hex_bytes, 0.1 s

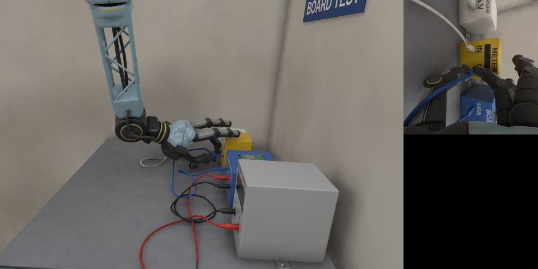R 58 325 886, 82 41 41, 46 -89 -4, 4, tips 0 -14 175, 30 95 176, 0 13 177, -30 95 176. Camera 378, 2 29 96, 100 -7 0

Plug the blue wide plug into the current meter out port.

7FB80080C7FF78F809FFF800800800800800800800800800800800800
